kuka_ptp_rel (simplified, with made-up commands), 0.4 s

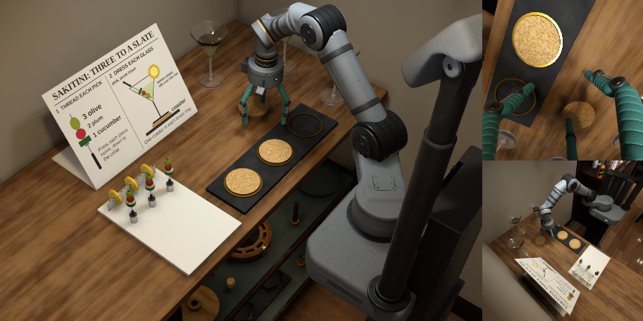R joints 52 -38 44 86 -15 59 -11, 563 -224 55, -2 2 -100, 34 94 1, 116. Torso joints 816. Camera -268 945 1369, 42 -54 -73, -78 -62 1

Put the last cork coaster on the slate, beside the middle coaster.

PTP_REL {A1 -9.78, A2 15.49, A3 12.99, A4 -27.86, A5 -6.41, A6 17.94, A7 -11.21}
